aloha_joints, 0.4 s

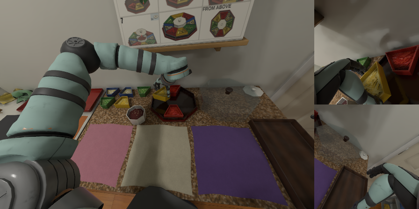R joints 68 92 -35 132 -134 94 -147, 480 -270 975, 0 0 -100, 100 0 0, 81, tips 13 -10 103, 18 89 104, 3 89 105. L joints 113 56 -100 99 -143 117 -87, 574 223 889, -1 1 -100, -39 -92 0, 64, tips 12 1 105, 17 -75 105, 3 -76 105. Torso joints 154. Base. Head 26 36. Camera 201 37 1262, 56 35 -74, 42 -90 -11
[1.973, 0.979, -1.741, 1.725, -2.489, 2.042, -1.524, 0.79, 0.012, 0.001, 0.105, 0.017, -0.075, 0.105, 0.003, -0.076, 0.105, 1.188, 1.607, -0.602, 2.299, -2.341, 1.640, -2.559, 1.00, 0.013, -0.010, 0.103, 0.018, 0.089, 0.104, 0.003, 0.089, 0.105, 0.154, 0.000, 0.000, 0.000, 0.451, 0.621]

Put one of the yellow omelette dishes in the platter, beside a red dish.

[1.895, 0.945, -1.716, 1.661, -2.533, 1.982, -1.530, 0.61, 0.012, -0.013, 0.106, 0.017, -0.067, 0.106, 0.003, -0.071, 0.105, 1.183, 1.605, -0.604, 2.299, -2.344, 1.635, -2.557, 1.00, 0.013, -0.010, 0.103, 0.018, 0.089, 0.104, 0.003, 0.089, 0.105, 0.155, 0.000, 0.000, 0.000, 0.450, 0.621]
